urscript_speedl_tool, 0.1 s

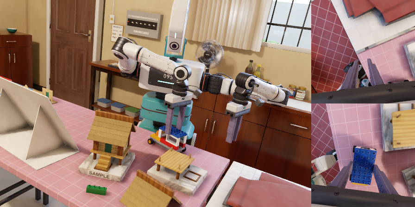R 141 469 1092, 0 100 0, -71 0 -71, 63. L 390 462 1053, 0 100 0, -70 0 -71, 27. Base. Camera 1371, 4 31 95, 99 -13 0

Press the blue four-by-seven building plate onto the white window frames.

speedl(in_tool([0.009, 0.003, -0.040, -0.01, 0.03, 0.00]), a=5) # right
rq_move(151) # right
speedl(in_tool([0.000, 0.000, 0.000, 0.00, 0.00, 0.00]), a=5) # left
rq_move(200) # left
set_base([0.000, 0.000, 0.00])
